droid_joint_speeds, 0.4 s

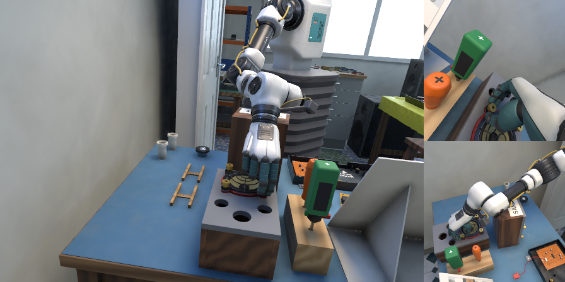R joints 22 43 66 22 -60 29, 486 -628 137, 0 0 -100, 75 -66 0, 19, tips 16 30 124, 24 64 126, 6 64 125, -10 40 66, -21 39 60. Torso joints 440. Base. Camera 878 -1057 456, -76 54 -36, 55 83 7

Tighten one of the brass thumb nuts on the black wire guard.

[0.00, 0.00, 0.00, -0.01, 0.00, 0.01, 0.90, 0.002, 0.012, 0.000, -0.001, -0.017, 0.000, 0.000, -0.013, 0.000, 0.000, 0.000, 0.000, 0.000, 0.000, 0.000, 0.000, 0.000, 0.000, 0.000]
